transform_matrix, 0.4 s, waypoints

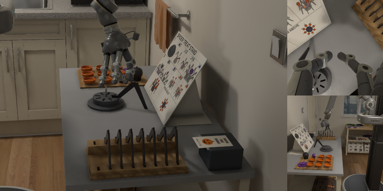R 572 -147 174, 26 -29 -92, -67 -74 4, 12, tips 0 -19 176, 30 122 159, 0 16 178, -30 123 159. Base. Camera 263 -1825 781, 20 91 -37, 98 -21 3
matrix: 0.696 -0.668 0.264 0.572 -0.603 -0.743 -0.289 -0.147 0.389 0.042 -0.920 0.174; gripper: 0.012; thumb: 0.000 -0.019 0.176; index: 0.030 0.122 0.159; middle: 0.000 0.016 0.178; ring: -0.030 0.123 0.159
base: 0.000 0.000 0.000

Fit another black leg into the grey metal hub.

matrix: 0.396 -0.907 0.144 0.515 -0.832 -0.421 -0.361 -0.302 0.388 0.023 -0.921 0.175; thumb: 0.000 -0.018 0.176; index: 0.030 0.125 0.157; ring: -0.030 0.125 0.156
